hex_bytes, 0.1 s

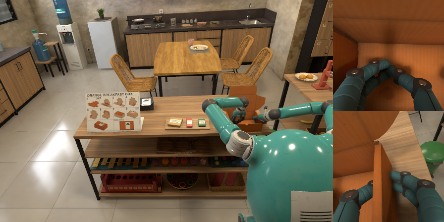R 627 979 1341, -12 68 72, 97 23 -5, 4, tips 0 -10 143, 12 9 144, -12 13 145. L 476 983 1333, 2 94 34, 100 0 -4, 0, tips 0 6 145, 12 -6 146, -12 -3 146. Base. Camera 1813, -3 54 84, 100 6 0

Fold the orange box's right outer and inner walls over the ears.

82377D8467B98107B5FFB800800800800800800800800800844782818800800800FFF800800800800800800800800800800800800
